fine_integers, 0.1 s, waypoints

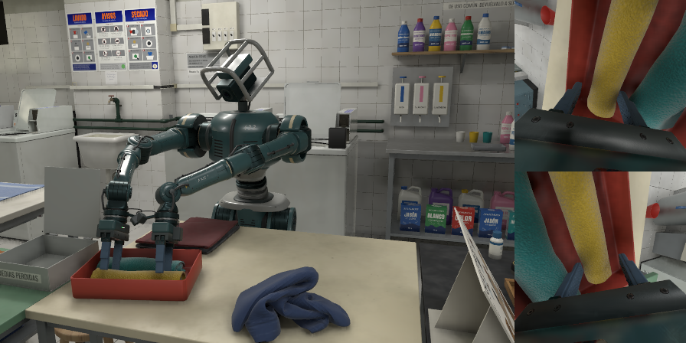R 721 -139 881, 44 9 -89, 87 21 45, 66. L 688 9 877, 44 13 -89, -86 -23 -46, 66. Base. Camera 1680 630 1397, -92 -32 -22, -33 95 -2
72078,-13897,88123,17394,21932,5084,6571,68782,918,87660,-21659,16654,-3902,6562,0,0,0

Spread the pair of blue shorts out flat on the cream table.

70310,-14329,91550,17401,21941,4996,6571,67031,483,91179,-21721,16716,-3827,6562,47,-26,-9
